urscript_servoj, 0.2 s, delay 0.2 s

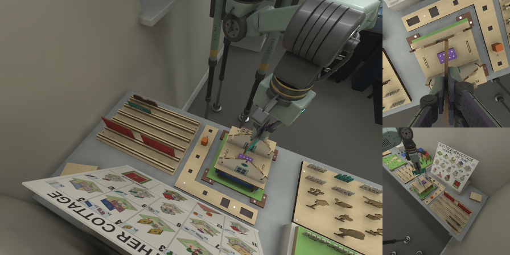R joints -69 116 78 82 66 103 2, 714 201 237, 1 0 -100, -37 -93 0, 3. Torso joints 607. Base. Camera 1004 153 621, -50 -24 -83, -43 90 -1
servoj([-1.1963, 2.0179, 1.3669, 1.4389, 1.1436, 1.8044, 0.0407])
rq_move(249)
set_torso([0.607])
set_base([0.000, 0.000, 0.0000])

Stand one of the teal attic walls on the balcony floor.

servoj([-1.2194, 1.9891, 1.4506, 1.3830, 1.1830, 1.7519, -0.1445])
rq_move(255)
